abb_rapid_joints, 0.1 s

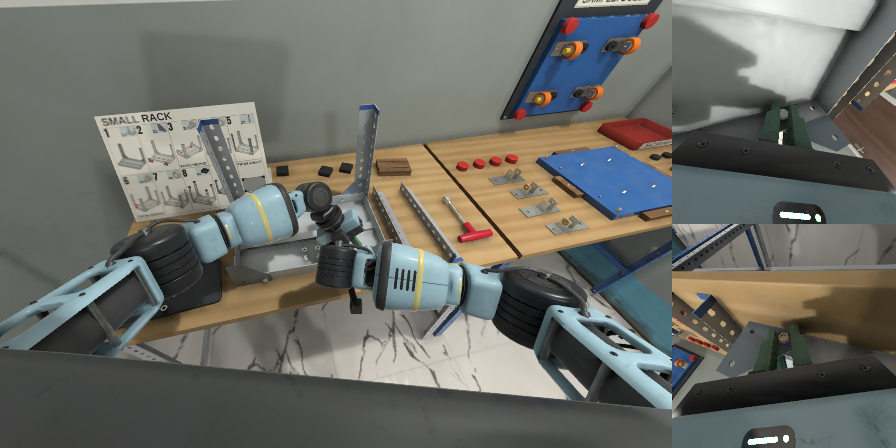R joints 74 9 -88 92 22 -100 57, 492 -33 22, 54 -28 -79, -26 84 -48, 18. L joints 79 13 -77 60 98 -65 -133, 523 -26 23, -16 -58 -80, 24 -81 54, 12. Torso joints 477. Base. Head 5 49. Camera 142 7 575, 66 5 -75, 8 -100 0
T_ROB_R: MoveAbsJ [74.0,9.2,-88.4,91.6,22.2,-100.2,56.6], vmax, fine, tool0;
T_ROB_R: g_MoveTo 18.0;
T_ROB_L: MoveAbsJ [78.6,12.5,-77.5,60.4,98.0,-64.9,-132.7], vmax, fine, tool0;
T_ROB_L: g_MoveTo 11.8;
Set_torso [477.2];
Set_base [0.0,0.0,0.0];
Set_head [4.6,48.7];

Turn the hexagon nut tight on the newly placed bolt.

T_ROB_R: MoveAbsJ [73.3,10.6,-86.8,92.9,22.7,-98.4,56.7], vmax, fine, tool0;
T_ROB_R: g_MoveTo 0.2;
T_ROB_L: MoveAbsJ [78.5,12.3,-77.5,60.3,98.3,-65.2,-133.0], vmax, fine, tool0;
T_ROB_L: g_MoveTo 2.4;
Set_base [0.0,0.1,0.0];
Set_head [4.7,48.7];
